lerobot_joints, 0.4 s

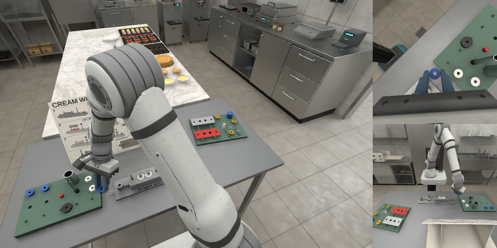R joints -28 32 113 32 49 45, 421 291 86, -31 29 -90, 66 75 1, 25. Torso joints 578. Base. Camera 0 119 715, 68 -27 -68, -37 -93 0
{"j1.pos": -27.8, "j2.pos": 31.7, "j3.pos": 113.2, "j4.pos": 32.4, "j5.pos": 48.7, "j6.pos": 44.6, "grip.pos": 23, "t1.pos": 578.0, "forward.pos": 0.0, "left.pos": 0.0, "turn_left.pos": 0.0}

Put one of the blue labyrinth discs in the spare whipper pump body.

{"j1.pos": -18.3, "j2.pos": 27.5, "j3.pos": 114.5, "j4.pos": 20.8, "j5.pos": 58.1, "j6.pos": 30.6, "grip.pos": 14, "t1.pos": 578.0, "forward.pos": 0.0, "left.pos": 0.0, "turn_left.pos": 0.0}
